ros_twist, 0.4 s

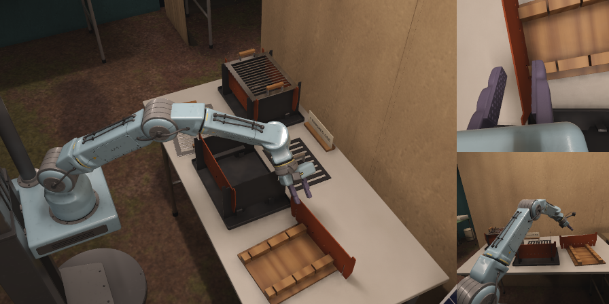R 678 -408 198, 10 -65 -75, -99 -10 -5, 30. Base. Camera 161 -1140 1300, 27 65 -72, 91 -40 -2

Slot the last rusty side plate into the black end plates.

twist: {linear: {x: 0.058, y: -0.111, z: -0.089}, angular: {x: 0.00, y: -0.01, z: 0.01}}
gripper: {position: 0.030}
cmd_vel: {linear: {x: 0.000, y: 0.000}, angular: {z: 0.000}}
